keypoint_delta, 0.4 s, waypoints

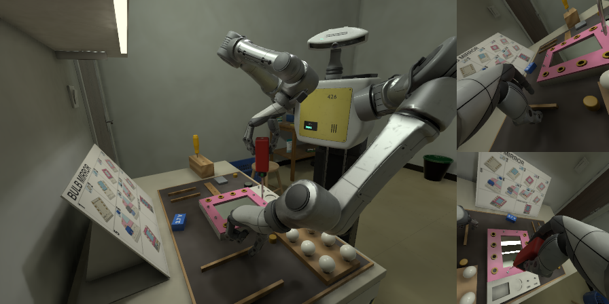R 99 189 623, 0 100 -1, -98 0 22, 36, tips 14 25 134, 25 77 136, 7 78 135, -12 75 132. L 18 376 432, -21 97 15, 79 26 -55, 27, tips 14 -21 134, 16 -81 135, 7 -47 80, -11 -43 71. Base. Camera 426, -1 29 96, 100 5 0

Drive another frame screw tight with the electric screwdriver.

R399493457482500498513500497t504542483i497475492m499486496r501494498 L499501500497499503504501498t500500500i500500500m499500500r500500501 B500500500
